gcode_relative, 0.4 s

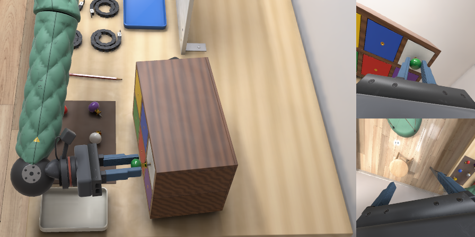R 541 48 400, 0 0 -100, 0 100 0, 110. L 984 462 166, 47 89 0, 86 -45 24, 28. Camera 1497 42 1222, -42 43 -80, 61 79 10

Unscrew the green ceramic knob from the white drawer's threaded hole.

T1 G91 G1 X0.0 Y0.1 Z0.0
T2 G91 G1 X-0.3 Y0.2 Z-0.3 A-29.1 B-43.2 C11.8 S25.5
